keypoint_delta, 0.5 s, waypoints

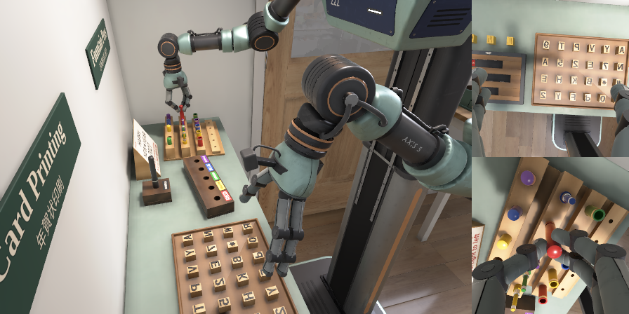R -212 503 1074, 5 100 4, 76 -7 65, 2, tips 0 -10 145, 12 9 146, -12 9 146. L 38 357 332, -36 93 -10, -26 0 96, 126, tips 0 75 145, 12 -74 147, -12 -74 147. Base. Camera 625, 0 56 83, 100 0 0

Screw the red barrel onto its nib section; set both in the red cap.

R499495501503500503499500495t500518491i500486493m500486494 L498500501 B500500500
